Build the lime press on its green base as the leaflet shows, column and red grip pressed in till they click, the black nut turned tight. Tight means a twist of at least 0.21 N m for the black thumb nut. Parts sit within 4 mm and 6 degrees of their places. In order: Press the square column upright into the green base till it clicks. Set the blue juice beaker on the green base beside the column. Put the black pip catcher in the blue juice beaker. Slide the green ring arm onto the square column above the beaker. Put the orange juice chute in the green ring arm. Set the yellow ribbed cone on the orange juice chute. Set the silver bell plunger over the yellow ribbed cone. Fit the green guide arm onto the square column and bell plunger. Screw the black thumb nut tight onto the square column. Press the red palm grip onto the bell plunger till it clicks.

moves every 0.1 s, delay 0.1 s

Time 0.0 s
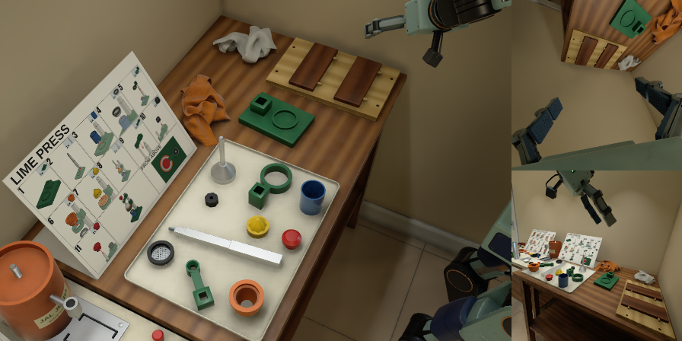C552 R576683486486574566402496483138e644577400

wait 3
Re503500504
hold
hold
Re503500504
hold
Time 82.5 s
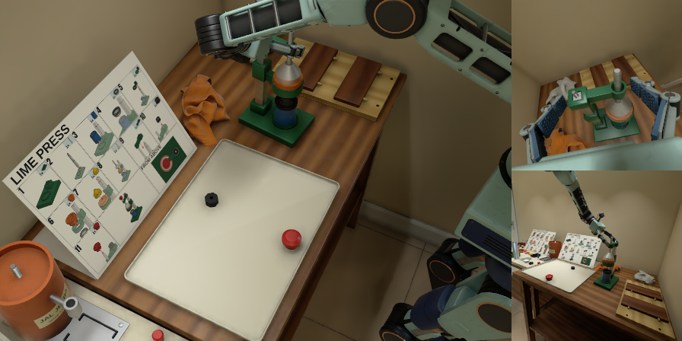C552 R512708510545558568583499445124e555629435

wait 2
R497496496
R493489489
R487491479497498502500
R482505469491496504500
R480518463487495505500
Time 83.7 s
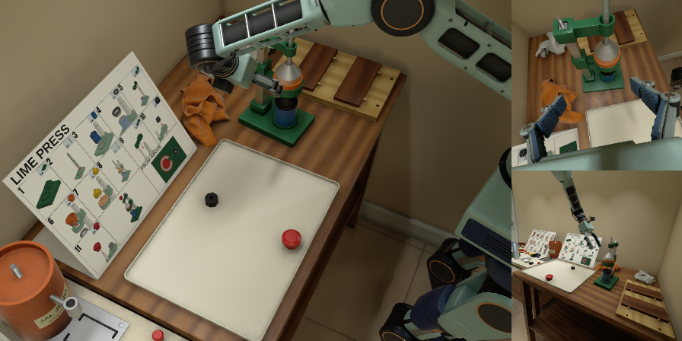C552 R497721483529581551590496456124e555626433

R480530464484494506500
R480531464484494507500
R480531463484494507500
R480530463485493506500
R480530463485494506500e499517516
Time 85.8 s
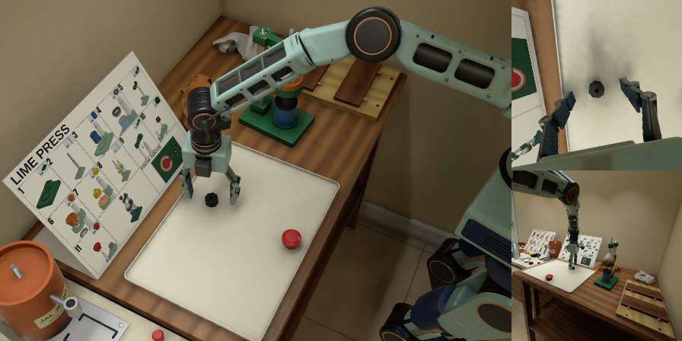C552 R475768442501600500598499482085e550653445

hold
hold
hold
hold
R500500500500500500470
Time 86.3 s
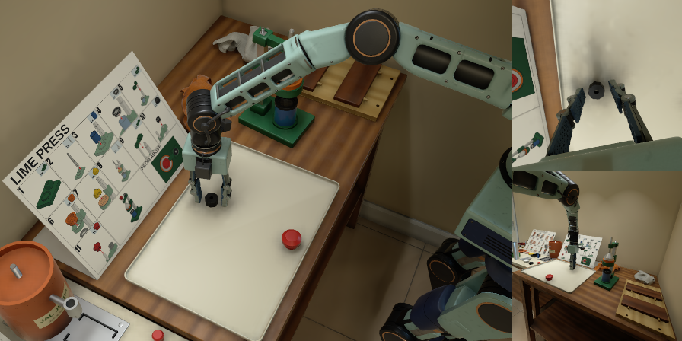C552 R475769442501600500598499482051e550654445

hold
hold
hold
hold
hold
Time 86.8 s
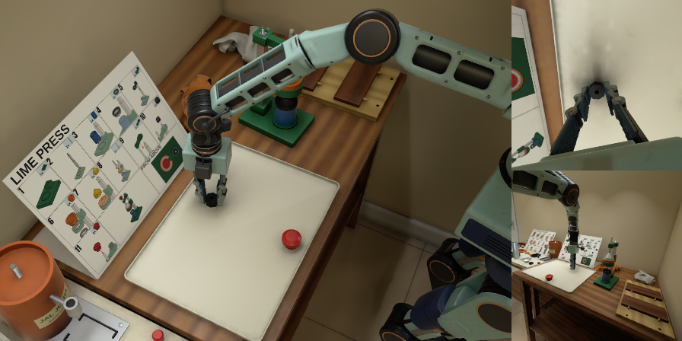C552 R475769442501600500598499482029e550654445

R500494500
R500483500500500500504
R500469501
R501457502500499500500
R504453509500496500500
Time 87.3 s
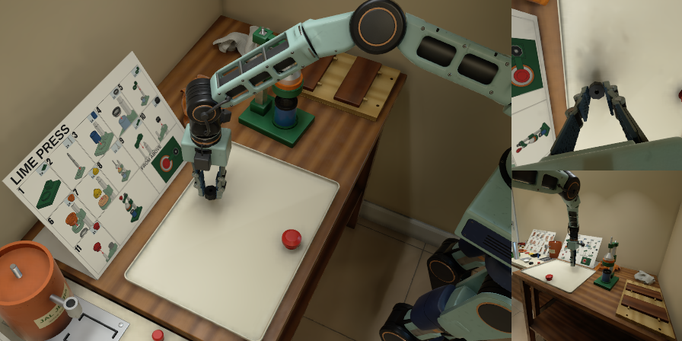C552 R475759443501600500598500482029e552649446

R508455520500492500500e516469510
R513461529500489499500
R514464535500486499500
R515467538500484499500
R516468539500484499500
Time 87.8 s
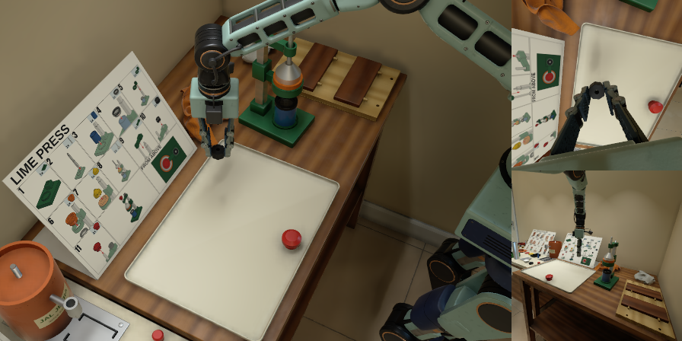C552 R480737456500600500600500502029e561634453

R516468538500485500500
R516468538500484500500
R516468538500484499500
R515468538500485499500
R515469537500485500500
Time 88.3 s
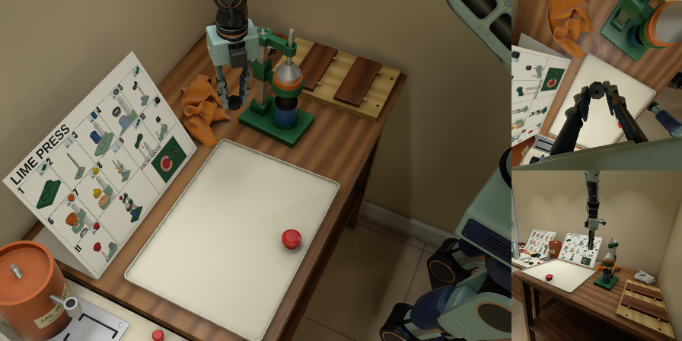C552 R489719477501600500595499531029e572627463

R515469537500485500500e514493508
R515468538500485500500
R515467538501484499500
R516468539501484499500
R515469537500484500500
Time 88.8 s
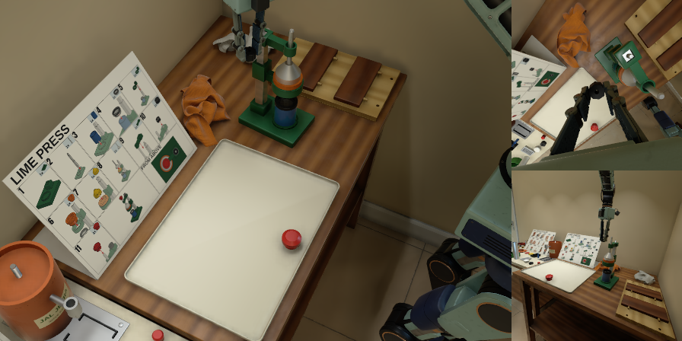C552 R497701498500600500582500558029e580624468

R516473537500485500500e504510511
R515481536500485500500e501513509
R512495528500489499500
R505510513501495499500
R500515503
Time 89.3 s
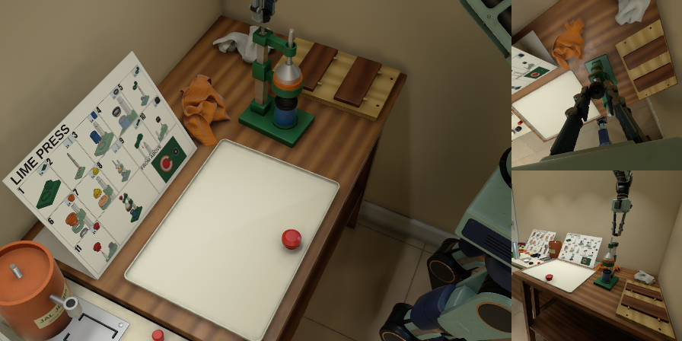C552 R505692515500600499565500576029e581629472

R499508500501499500500
hold
R500500500
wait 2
R500502500
R500504500
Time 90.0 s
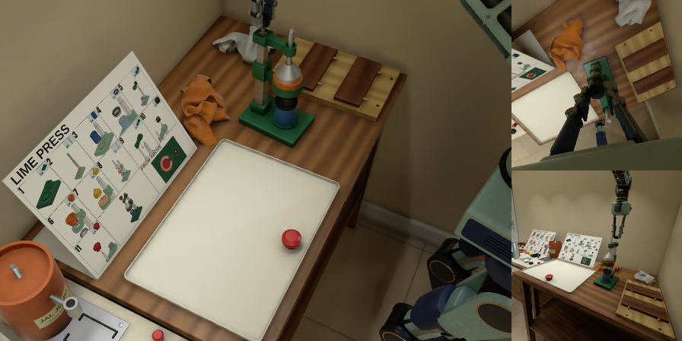C552 R505695515501600500564499577029e582629473

R500505500
R500506500
R500505500
R499504500
R499504500
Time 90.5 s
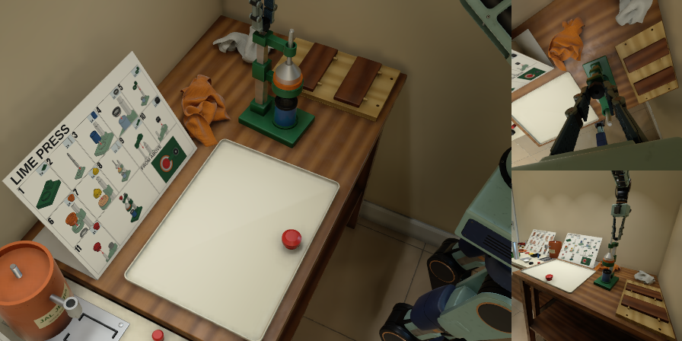C552 R505698515501600500564499577029e582630474

R500504500
R500502500
hold
R500500500
hold
hold
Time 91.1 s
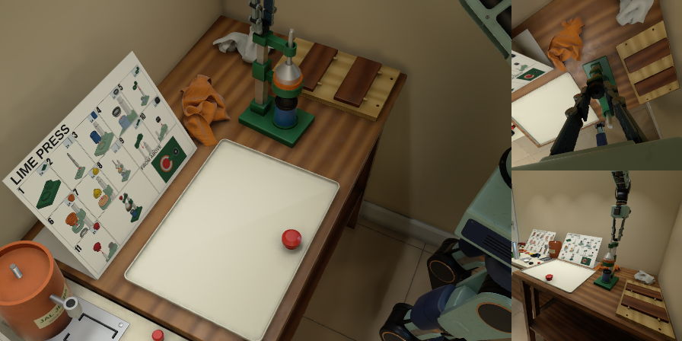C552 R505699515501600500564499577029e582630474

R500502500
R500505500
R500505500
R500503500500502500500
R499503501500513500500
R499503501500527500500
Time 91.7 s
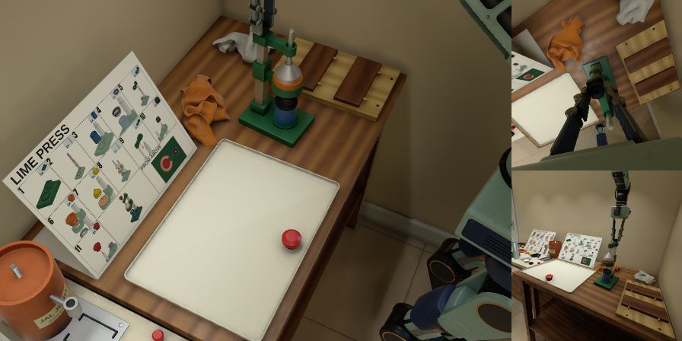C552 R505700515501600500565499576029e582631474

R500503500500541500500
R500503500500550500500
R499503500499553500500
R499503500500554500500
R499503500500555500500
